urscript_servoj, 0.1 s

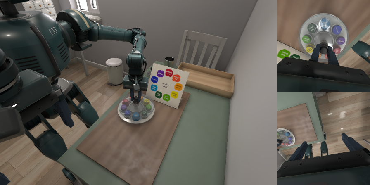R joints 116 47 -91 98 -69 105 -126, 438 -220 338, 0 0 -100, 0 -100 0, 110. L joints 70 52 -79 119 77 -92 -5, 389 196 93, 0 0 -100, -94 -34 0, 24. Torso joints 369. Base. Camera 653 -244 566, -38 67 -64, 87 49 0
servoj([2.0226, 0.8212, -1.5884, 1.7171, -1.2125, 1.8305, -2.2009]) # right
rq_move(0) # right
servoj([1.2207, 0.9072, -1.3737, 2.0722, 1.3429, -1.5991, -0.0848]) # left
rq_move(199) # left
set_torso([0.369])
set_base([0.000, 0.000, 0.0000])

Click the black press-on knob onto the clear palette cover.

servoj([1.2186, 0.9073, -1.3749, 2.0723, 1.3397, -1.5968, -0.0845]) # left
rq_move(213) # left
